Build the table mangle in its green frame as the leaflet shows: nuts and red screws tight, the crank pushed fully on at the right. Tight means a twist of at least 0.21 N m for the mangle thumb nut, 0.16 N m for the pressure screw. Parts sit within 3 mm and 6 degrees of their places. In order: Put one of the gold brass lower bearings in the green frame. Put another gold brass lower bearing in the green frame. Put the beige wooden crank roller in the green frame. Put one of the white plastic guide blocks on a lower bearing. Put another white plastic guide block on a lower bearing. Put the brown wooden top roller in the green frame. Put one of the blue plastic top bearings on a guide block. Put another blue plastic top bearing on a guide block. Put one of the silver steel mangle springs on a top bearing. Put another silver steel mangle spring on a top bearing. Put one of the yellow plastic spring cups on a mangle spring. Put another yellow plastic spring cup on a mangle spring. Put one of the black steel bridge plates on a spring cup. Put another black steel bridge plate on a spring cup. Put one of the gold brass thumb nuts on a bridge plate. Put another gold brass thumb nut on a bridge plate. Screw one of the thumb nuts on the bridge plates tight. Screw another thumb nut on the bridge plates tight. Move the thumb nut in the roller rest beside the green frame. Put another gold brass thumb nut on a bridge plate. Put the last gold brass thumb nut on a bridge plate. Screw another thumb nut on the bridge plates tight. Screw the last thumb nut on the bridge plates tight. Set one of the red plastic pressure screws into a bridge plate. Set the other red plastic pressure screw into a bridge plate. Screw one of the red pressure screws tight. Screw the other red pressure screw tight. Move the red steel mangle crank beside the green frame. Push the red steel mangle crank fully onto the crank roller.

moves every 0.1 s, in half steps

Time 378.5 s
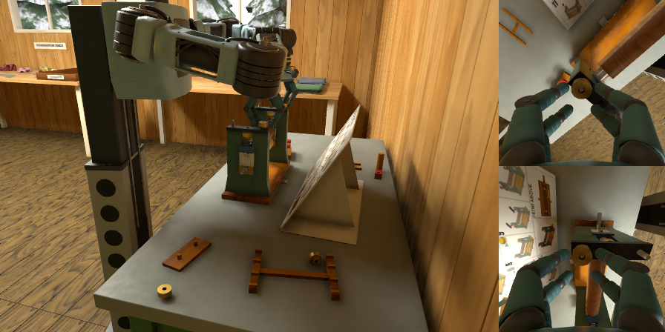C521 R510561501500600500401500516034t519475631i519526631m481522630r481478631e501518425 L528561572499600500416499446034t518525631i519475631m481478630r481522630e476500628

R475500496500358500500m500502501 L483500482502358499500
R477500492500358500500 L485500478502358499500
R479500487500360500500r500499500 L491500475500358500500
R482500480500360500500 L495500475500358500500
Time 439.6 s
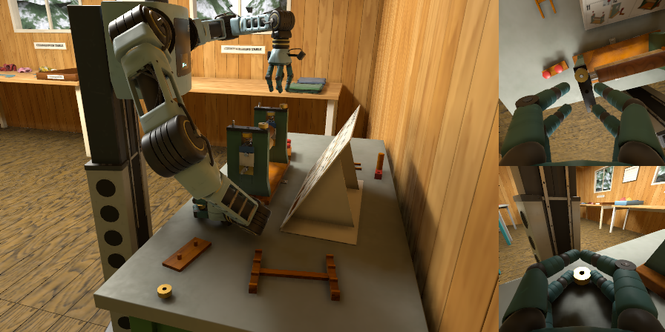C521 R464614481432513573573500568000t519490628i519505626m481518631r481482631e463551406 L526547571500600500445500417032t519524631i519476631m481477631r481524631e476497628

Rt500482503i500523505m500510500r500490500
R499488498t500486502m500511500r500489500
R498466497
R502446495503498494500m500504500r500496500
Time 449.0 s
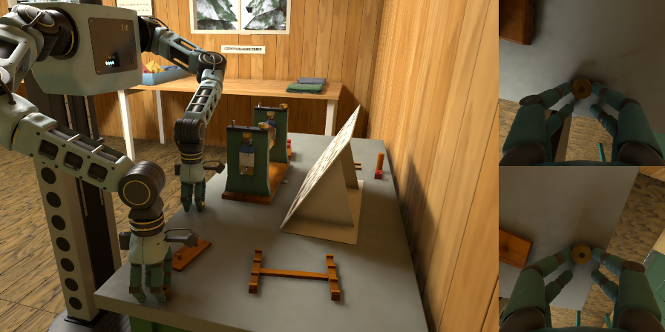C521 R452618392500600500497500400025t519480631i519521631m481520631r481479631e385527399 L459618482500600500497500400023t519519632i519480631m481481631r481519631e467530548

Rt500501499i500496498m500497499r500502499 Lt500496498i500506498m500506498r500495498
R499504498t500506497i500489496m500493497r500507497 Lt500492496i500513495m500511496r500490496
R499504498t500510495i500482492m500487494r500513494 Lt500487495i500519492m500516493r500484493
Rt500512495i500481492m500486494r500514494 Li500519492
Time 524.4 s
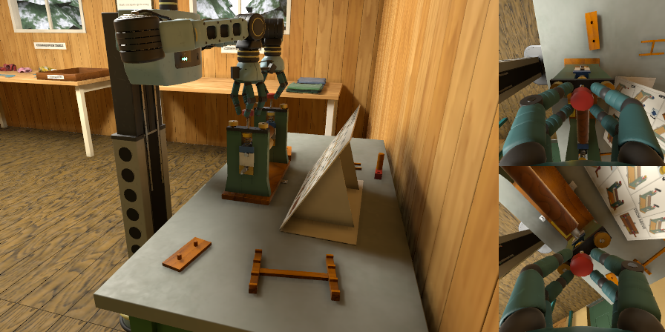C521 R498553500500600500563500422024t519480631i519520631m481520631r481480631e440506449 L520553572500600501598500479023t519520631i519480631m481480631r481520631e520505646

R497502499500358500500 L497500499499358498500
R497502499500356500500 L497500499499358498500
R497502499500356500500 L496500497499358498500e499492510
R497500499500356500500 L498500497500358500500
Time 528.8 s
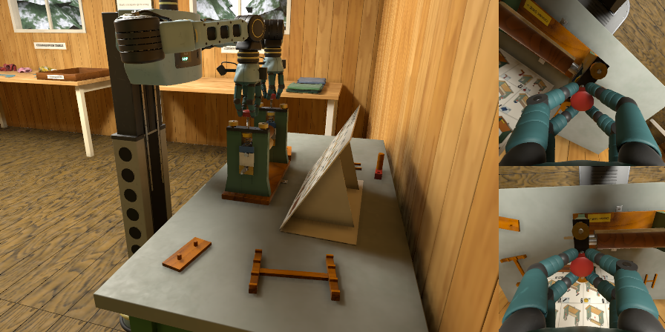C521 R498554500500600499540501592008t519488630i519512630m481512630r481488631e440506449 L520554572500600500474500597008t519512630i519488631m481489631r481512631e520506646

L497498499500556500500
R496498497502520499500
hold
hold
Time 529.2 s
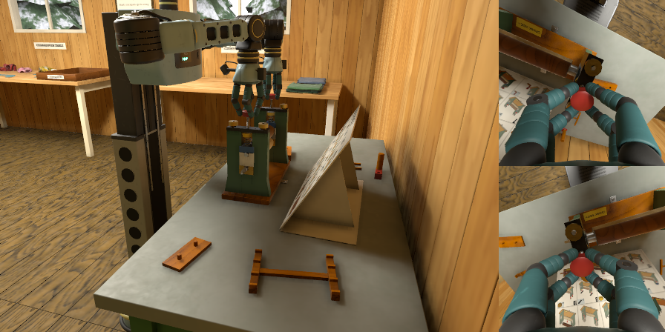C521 R498554500500600500554500584008t519488630i519512630m481512630r481488631e439506449 L520554572500600500489500599008t519512630i519488631m481489631r481512631e520506646

hold
R497498499500496500500t499503499i500493498m500493498r500508497 L497498499502498499500t500496499i500508497m500508497r500492497
R497498499500488500500t500501500i500500499m500500499r500501500 L497498499502488499500t500499500i500501500m500501500r500501500
R497500499500448500500t500498500i500502500m500502500r500498500 L497498499500448500500t500502500i500498500m500498500r500502500e498492505
R497500499500406500500t500496500i500504500m500504500r500496500e508494502 L497500499500406500500t500504500i500496500m500496500r500504500
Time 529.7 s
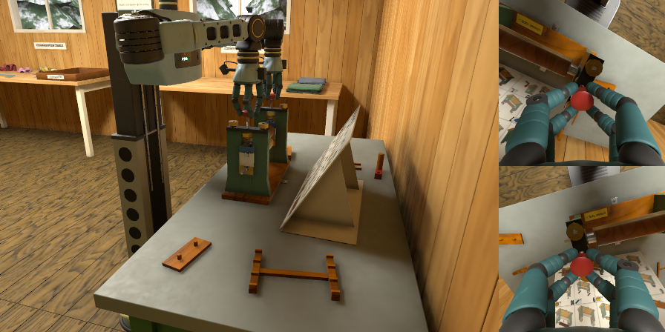C521 R498554500500600500546500589011t520487630i519514631m481513630r481487631e440506449 L520554571501600501481500598010t519514631i519487631m481487631r481514631e520506646

R497500499500374500500t500495500i500504500m500504500r500496500 L497500499500374500500t500506500i500493500m500493500r500506500
R496500497500362500500 L497500499499362498500t499507500i500493500m500493500r500507500
R496500497500358500500m500502500 L496500497499358498500t499504501i500494500r500505500
R496500497500358500500i500502500m500502500r500497499 L496500497499358498500i500498500m500498500r500502500
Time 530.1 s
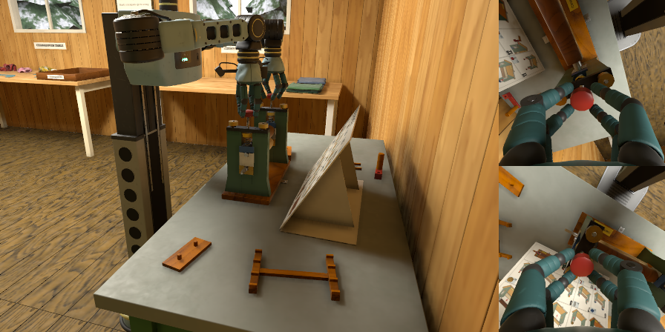C521 R498554500500600500472500596019t519482630i519518631m481517630r481483631e439506449 L520554572501600500418500557024t519520631i519480631m481480631r481520631e520505646

R497500499499358498500t499499500m500502500 L496500497500358500500
R497502499499358498500t499498501m500502501r500497500 L497500499500358500500i500501500
R497502499499356498500i500501500e505496502 L497500499500358500500
R497500499498356501500 L497498499499358498500
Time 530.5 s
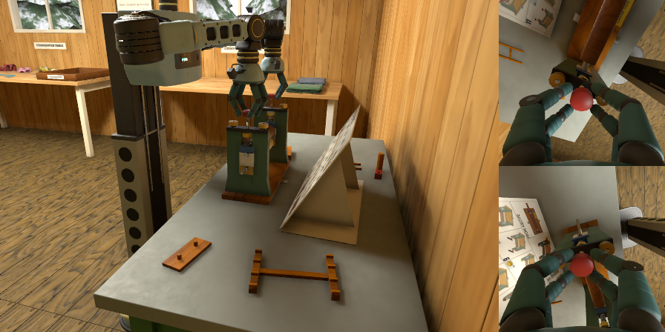C521 R498554500500600500410500543022t519481631i519519631m481519631r481480631e440506449 L520554572500600500402500478025t518521631i519480631m481480631r481521631e520505646

R498500497498358501500m500501500 L499498498499358498500
R498500497500358500500 L498500497501358497500
R496500497500358500500 L496500497500356500500
R497500499500358500500 L496500497500356500500e498492505
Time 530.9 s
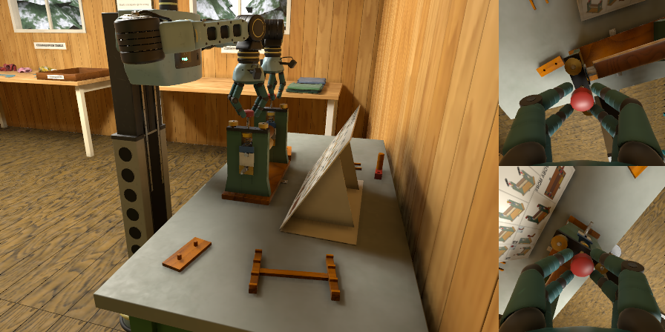C521 R498554500500600500407500462023t519480631i519520631m481520631r481480631e440506450 L520554572500600500451501413024t518521631i519480631m481480631r481521631e520506646

R497500499500358500500 L497500499500358500500
R497500499500356500500 L497500499502358499500
R497500499500356500500e505496502 L497500499501358497500
R496502497500358500500 L496500497501358497500
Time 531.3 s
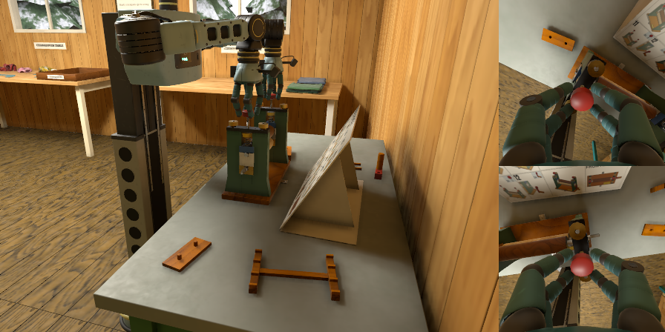C521 R498554500500600499466499406023t519480631i519520631m481520631r481480631e440506450 L520554572500600501532500405024t518521631i519480631m481480631r481521631e520505646

R496500497502358499500 L496500497499358498500
R496502497500358500500 L497500499500358500500
R497500499500358500500 L499500498500356500500
R499500498500358500500 L499500498500356500500
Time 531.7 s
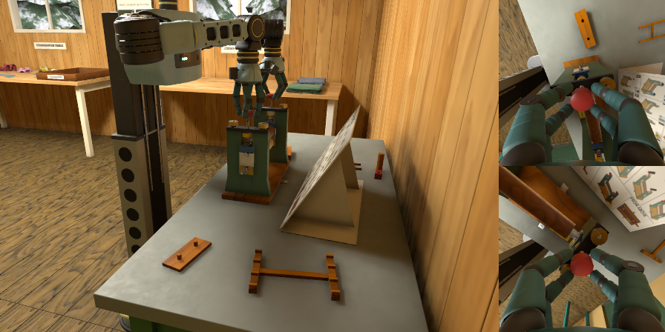C521 R498554500500600499547499412023t519480631i519520631m481520631r481480631e440506450 L520554572500600500592500460024t518521631i519480631m481480631r481521631e520505646

R499500498500358500500e504492500 L498500497500358500500
R496500497500356500500 L496500497499358498500
R496500497500356500500 L496498497499358498500e498498508
R496500497500358500500 L497498499500358500500
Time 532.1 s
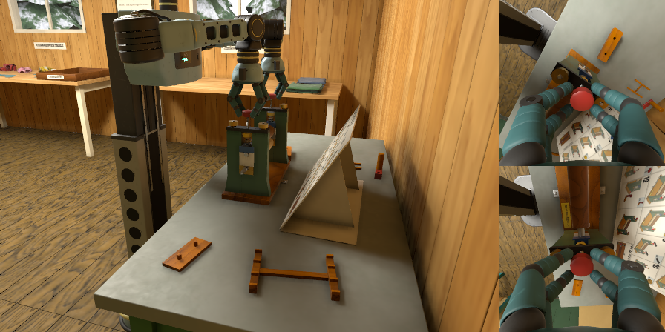C521 R498554500500600500594500466023t519480631i519520631m481520631r481480631e439506449 L520554572501600500595499532024t518521631i519480631m481480631r481521631e520505646

R497502499500358500500 L497500499500358500500
R497502499498366501500 L497502499500364500500
R499500498498404501500 L497500499500404500500
R499500498500448500500 L497500499500448500500
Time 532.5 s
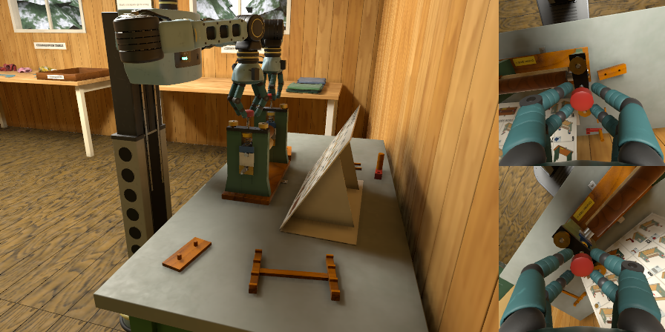C521 R498554500500600500587500550023t519480631i519520631m481520631r481480631e440506449 L520554572500600500537499593024t518521631i519480631m481480631r481521631e520505646

hold
L498500497
hold
hold
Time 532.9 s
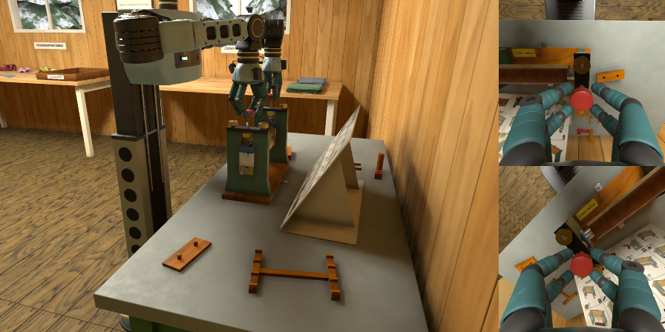C521 R498554500500600500582500557023t519480631i519520631m481520631r481480631e440506449 L520554572500600500529500596024t518521631i519480631m481480631r481521631e520505646

R496502497500504500500t500505500i500495500m500495500r500505500 L497500499500504500500t500494500i500505500m500505500r500495500
R496500497500506500500 L497500499500506500500
R496500497500508500500t500505500m500495500r500505500 L497500499500508500500t500494500i500505500m500505500r500495500
R497500499500508500500t500505500i500495500m500495500r500505500 L496500497500508500500t500494500i500505500m500505500r500495500
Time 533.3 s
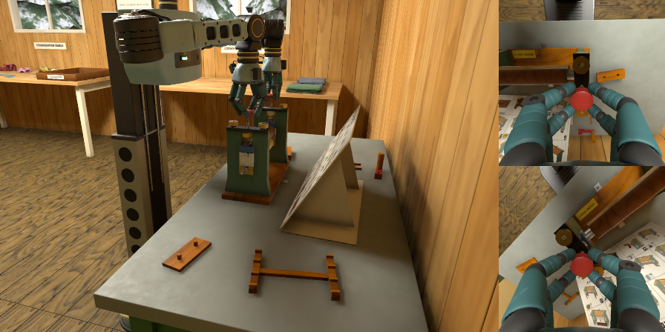C521 R498554500500600500584500555016t519484631i519516631m481516631r481484631e439506449 L520554572500600500532500595015t518516632i519484631m481484631r481516631e520505646

R497500499500508500500t500499500i500498500m500495500r500505500 L496500497500508500500t500499500i500505500m500505500r500495500
R497502499500516500500t500499500i500501500m500499500r500503500 L496500497500516500500t500500499i500501500m500501500r500495500
R497502499500556500500t500505498i500494498m500494498r500506498 L497500499500556500500t500495498i500506498m500506498r500494498
R496502497500600500500t500510496i500489495m500490495r500511495 L497500499500600500500t500490496i500510495m500510495r500490495e498496508
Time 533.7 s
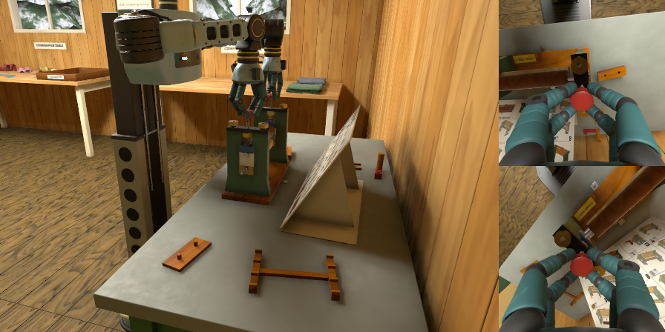C521 R498554500500600500587500549015t519484631i519515631m481515632r481486632e440506449 L520554572500600500538500592013t519515632i519486632m481485632r481515632e520505646

R497502499500634500500t500509497i500488496m500488495r500511495 L497500499500634500500i500512495m500512495r500489495
R497500499502648499500t500508497i500487495m500487494r500512494 L496500497500648500500t500491496i500513494m500513494r500488494
R497500499502652499500t500508497i500486494m500486494r500513494 L496498497500652500500t500491496i500514494m500514494r500486494
R497500499501652497500t500509496i500485493m500485493r500515493 L496498497500652500500t500490496i500515493m500515493r500485493
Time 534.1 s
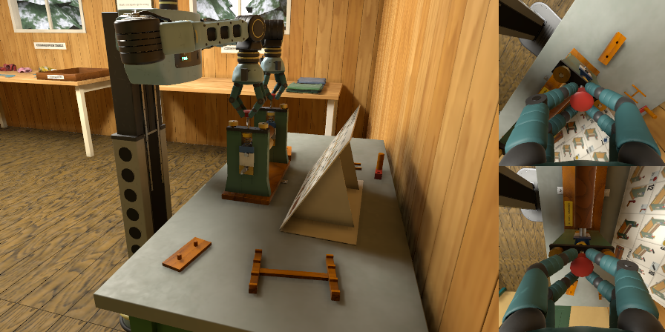C521 R498554500500600500594500465009t519487630i519513630m481513630r481488630e440506450 L520554572500600500595500531008t519511630i519487631m481487630r481513631e520505646

R497500499499652498500e504498500 L497498499500652500500
R497500499500652500500i500486494 L497498499500652500500e498494505
R497500499500652500500r500514494 L497498499500654500500
R497498499502652499500 L497498499500654500500
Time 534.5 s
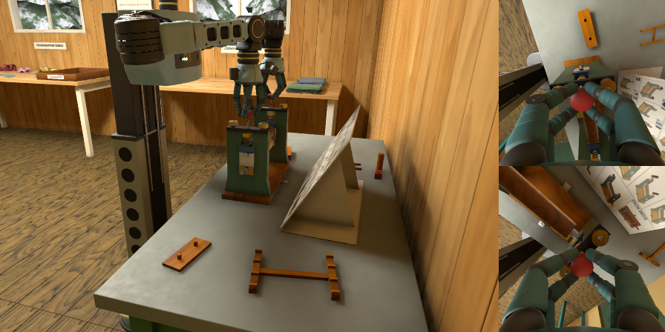C521 R498554500500600500532500405008t519488630i519512630m481512630r481488630e440506450 L520554572500600500584500445007t520511630i519487630m481488630r481513630e520505646

R497500499499654498500e504494500 L497498499500652500500
R497500499499654498500 L497498499500652500500
R497500499500654500500 L497498499500652500500
R497500499502652499500 L499498498500652500500
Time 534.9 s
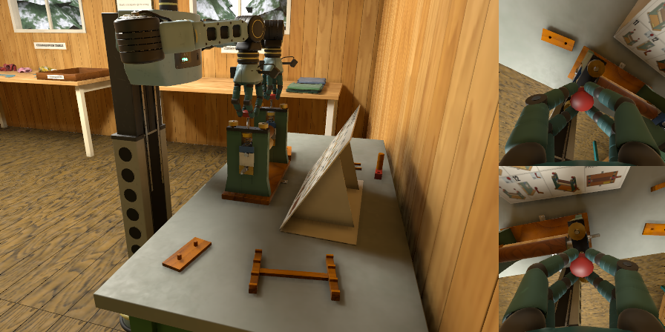C521 R498554500500600500455500410008t519488630i519512630m481512630r481488630e440506449 L520554572500600501521501402007t520511630i519487630m481488630r481512630e520505646

R497500499502652499500 L499498498500652500500
R497500499500652500500 L497498499500652500500e498496508
R497500499500652500500 L497498499500652500500
R497500499500652500500 L496498497500654500500
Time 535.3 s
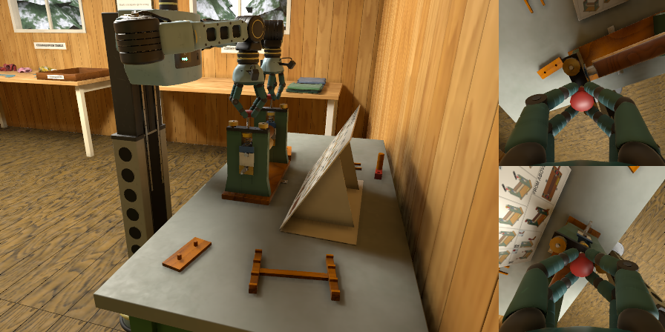C521 R498554500500600500401500489008t519488630i519512630m481512630r481488630e440506449 L520554572501600501429501430007t520511630i519487630m481488630r481512630e520505646

R497498499500652500500 L496498497501654502500
R499498498500652500500 L496498497501652502500
R498500497500654500500e508492502 L497498499501652502500
R496500497500654500500 L497498499500652500500
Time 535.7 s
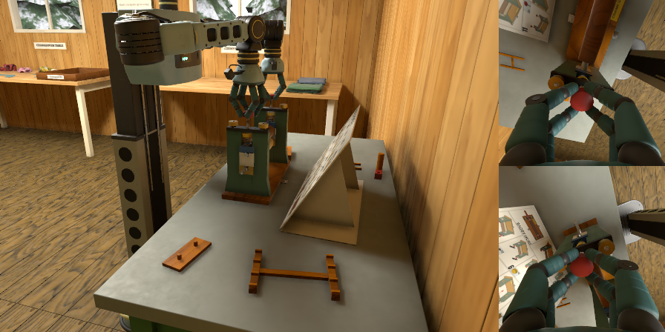C521 R498554500500600500429500571008t519488630i519512630m481512630r481488630e440506450 L520554572500600500401500511007t520510630i519487630m481488630r481512630e520506646

R496500497500654500500 L496498497500652500500e498494505
R496500497500652500500 L496498497501652502500
R496498497500652500500 L496498497503652501500
R496498497502644499500 L496498497503646501500
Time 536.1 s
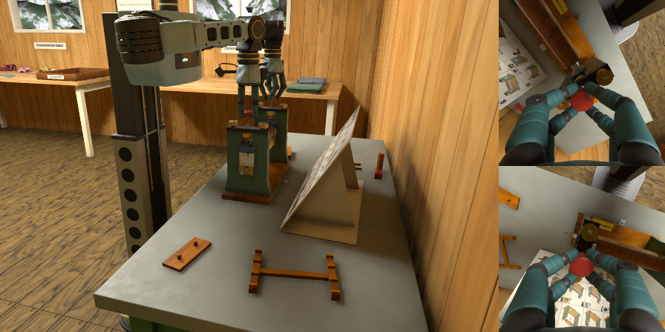C521 R498554500500600500500500600008t519488630i519512630m481512630r481488630e440506449 L520554572500600500437500578007t520510630i519487630m481488630r481512630e520505646

R496498497502604499500 L497498499500604500500
L497498499500556500500
hold
R497498499500504500500t499505498i500491496m500491496r500509496 Lt499494498i500510496m500509497r500491497
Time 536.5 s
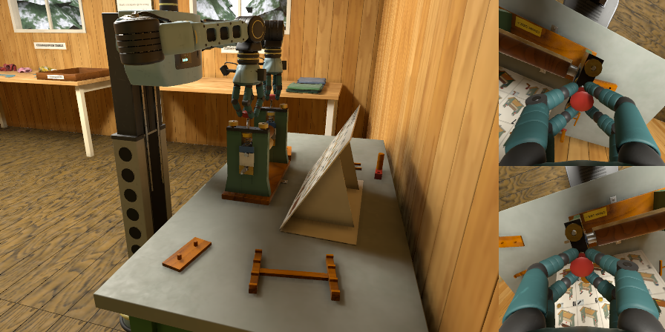C521 R498555500500600500553500585008t519488630i519512630m481512630r481488630e439507449 L520555572500600500490500599007t520510630i519487630m481488630r481512630e520506646

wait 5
L497496499
R497496499
hold
hold
R497496499499498498500t500503499i500495498m500495498r500505498 L496498500500498500500t499495498i500509497m500508497r500492497
R497496499499488498500t500501500i500500499m500501500r500501500 L496498500500488500500t499501499i500503498m500502498r500498498
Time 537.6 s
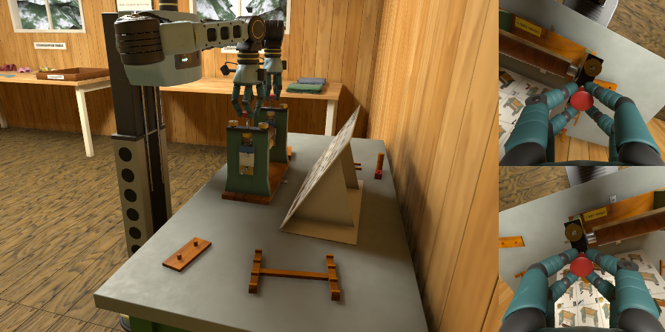C521 R498554500500600500553500584009t519488630i519513630m481513630r481488630e440507449 L520554572500600500490500599008t520511630i519487631m481488631r481513631e520506646

R497496499500450500500t500498500i500502500m500502500r500498500 L497498499500448500500t499507500i500496500m500495500r500505500
R497498499500406500500t500496500i500504500m500504500r500496500e505496502 L497498499500406500500t499509500i500493500m500493500r500507500
R497498499500374500500t500496500i500503500m500504500 L497498499499374498500t499508501i500493501m500493501r500508501
R496500497500362500500 L497498499499362498500i500494501
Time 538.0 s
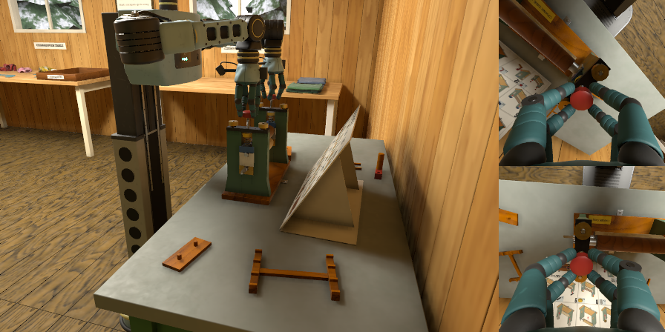C521 R498554500500600500513500599016t520484630i519517630m481516630r481483631e440506449 L520554572500600500448500586021t519519631i519482631m481482631r481518631e520505646

R496502497498358501500t500498500 L497500499499358498500t500501500i500498500m500498500r500502500
R496502497498358501500i500501500m500501500r500498500 L496500497500358500500
R497502499500356500500t499498500i500502500m500502500e508494502 L496500497500358500500
R497500499500356500500r500498500 L496500497500358500500e498496505
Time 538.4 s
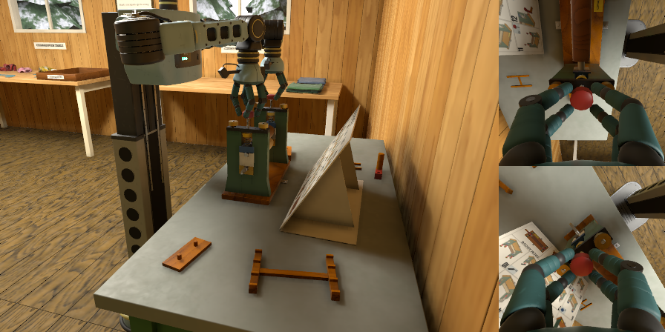C521 R498554500500600500435500576020t519482630i519518630m481518631r481482631e440506450 L520554572500600500402500520024t519520631i519480631m481480631r481520631e520506646

R497500499500358500500t499498501 L497500499500358500500
R496500497500358500500i500501501 L497500499499358498500
R496500497500358500500 L497500499501358497500
R496500497500358500500r500499500 L497500499501358497500
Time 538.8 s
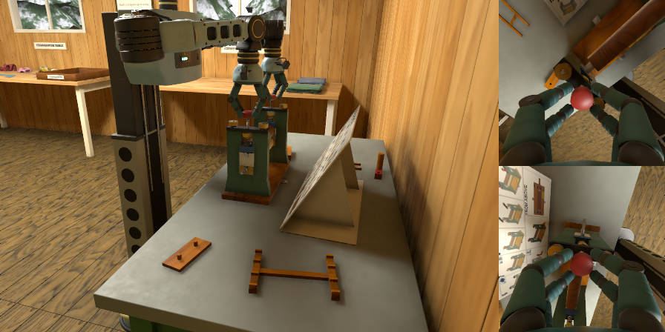C521 R498554500500600500400500503023t519480631i519520631m481519631r481481631e440506450 L520554572500600500420501441024t519520631i519480631m481480631r481520631e520505647

R497500499499358498500 L498498497500356500500
R497500499500356500500 L498500497500356500500
R497500499500356500500m500501501 L496500497500358500500e498496505
R496500497500356500500 L497500499499358498500
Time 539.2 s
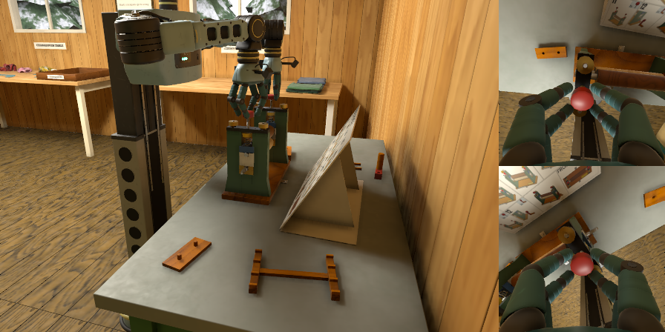C521 R498554500500600500431499428024t519480631i519520631m481519631r481480631e440506450 L520554572500600500491500400024t519520631i519480631m481480631r481520631e520506646

R496500497500358500500 L497500499499358498500
R496500497500358500500e505496502 L497498499499358498500
R499500498500358500500 L496500497500358500500
R499502498500358500500 L496500497500358500500
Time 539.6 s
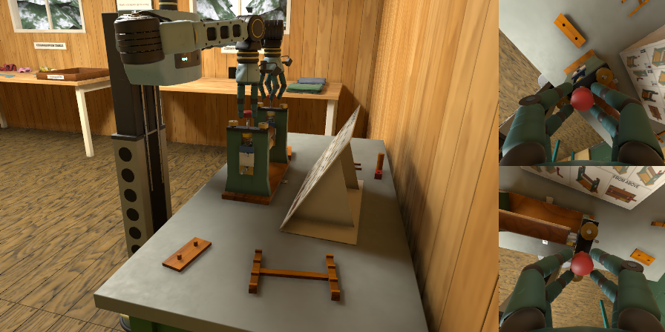C521 R498554500500600499497499400024t519480631i519520631m481520631r481480631e440506450 L520554572501600500559500419024t519520631i519480631m481480631r481520631e520505647

R497502499500358500500 L498500497500358500500
R496502497500358500500 L499500498500356500500e498492505
R496500497500358500500 L497500499500356500500
R497500499500356500500e505496502 L497500499500358500500
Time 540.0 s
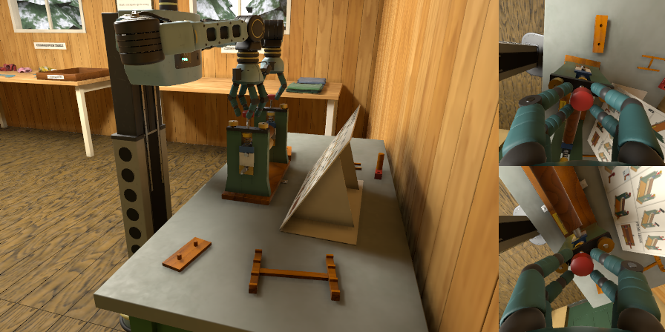C521 R498554500500600499579499438024t519480631i519520631m481520631r481480631e440507449 L520554572501600500600499501024t519520631i519480631m481480631r481520631e520505647

R497500499500356500500 L497500499500358500500
R497500499500358500500 L499500498500358500500
R498500497501358502500 L498500497500358500500
R498500497498366501500 L496500497500364500500
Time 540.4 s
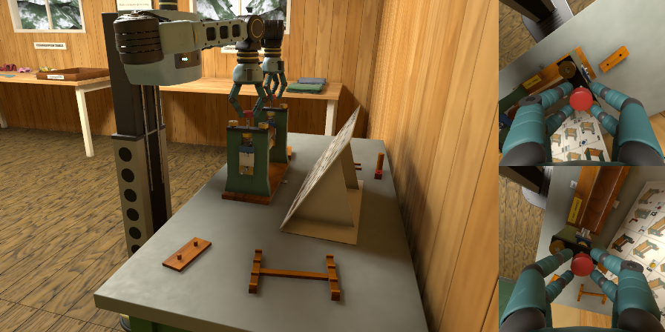C521 R498554500500600500598500518024t519480631i519520631m481520631r481480631e439506449 L520554572500600500567500575024t519520631i519480631m481480631r481520631e520505647

R499500498498404501500 L496500497500404500500
R497502499500448500500 L497500499500448500500
hold
hold
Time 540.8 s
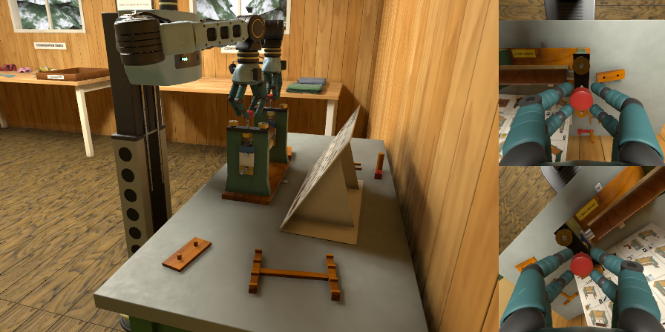C521 R498554500500600500582500557024t519480631i519520631m481520631r481480631e440507450 L520554572500600500530500595024t519520631i519480631m481480631r481520631e520505647

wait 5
R498502497
hold
hold
hold
R497500499500502500500t500505500i500494500m500494500r500504500 L496500497500502500500t500496500i500504500m500505500r500496500
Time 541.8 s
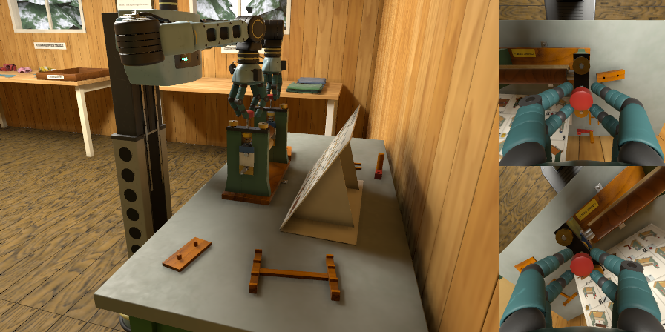C521 R498554500500600500582500557023t519480631i519520631m481520631r481480631e440507449 L520554572500600500530500595024t519520631i519480631m481480631r481520631e520505647

R497500499500506500500 L496500497500506500500
R497500499500508500500t500505500i500494500m500494500 L498500497500508500500i500504500
R497500499500508500500t500505500i500494500m500494500r500504501 L499500498502508499500t500496500i500504500m500505500r500496500
R497502499500508500500t500501500i500499500m500494500r500504501 L499500498502508499500t500496500i500504500m500505500r500496500
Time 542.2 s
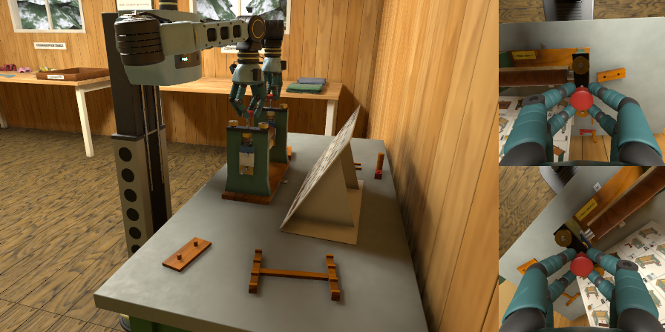C521 R498554500500600500585500553013t519485632i519514632m481515632r481484631e440507450 L520554572500600500534499594015t519515631i519484631m481485631r481516631e520505646

R496502497500516500500m500499499r500505500 L497500499500516500500i500504500m500505500
R496502497500556500500t500504498i500494497m500494497r500504498e505496502 L497502499500556500500t500501500i500499500m500499500r500496500
R496502497500600500500t500508497i500487495m500489495r500509496 L497502499500600500500t500498499i500504498m500505498r500496499
R497502499499634498500t500509496i500486494m500486494r500509495 L497502499500634500500t500494498i500510496m500510496r500491497
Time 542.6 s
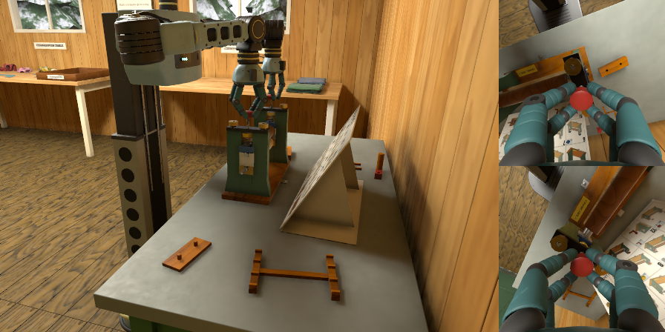C521 R498554500499600500596501529011t519486631i519513631m481514631r481487631e440507450 L520554572500600500557500582014t519514631i519484631m481486631r481514631e520505646

R497500499499648498500t500509497i500486494m500485494r500511495 L496500497500648500500t500490496i500516493m500516493r500487494
R496500497501652497500t500509497i500485494m500485494r500512495e503496501 L497500499500652500500i500517493m500516493r500486493
R496500497502652499500t500510496i500484493m500484493r500514494 L497500499500652500500
R496500497502652499500 L497500499502652499500t499492497i500515494e498496505
